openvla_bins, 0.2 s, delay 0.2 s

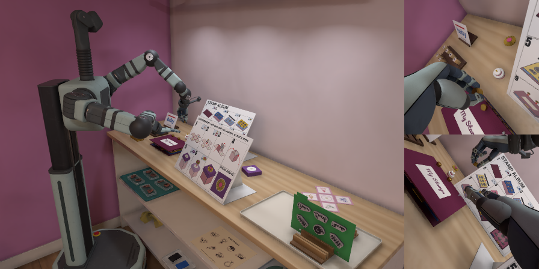R -199 37 1600, 14 84 53, 60 -50 63, 41, tips 58 74 73, 29 121 80, 5 132 82, -19 124 78. L -103 -87 1813, 19 94 29, 51 16 -84, 9, tips 12 -32 105, 18 -54 106, 3 -54 107, -8 -34 56. Base. Camera 690, 0 -94 -34

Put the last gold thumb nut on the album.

111 135 159 122 130 132 128 128 128 128 128 128 128 128 128 128 128 128 128 131 151 112 135 116 142 0 128 128 128 128 128 128 128 128 128 128 128 128 128 128 128
